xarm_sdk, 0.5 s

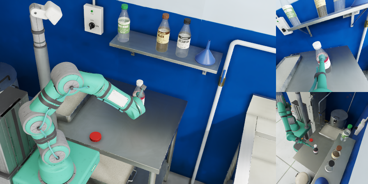R 250 540 229, -22 85 -47, 98 18 -13, 0. Camera 664 -753 1365, -24 73 -64, 93 36 6
arm.set_servo_cartesian([249.6, 540.5, 228.5, -164.3, -60.6, 86.5])
arm.set_gripper_position(0)

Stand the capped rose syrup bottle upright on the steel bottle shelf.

arm.set_servo_cartesian([248.5, 541.9, 233.4, -164.4, -60.8, 86.6])
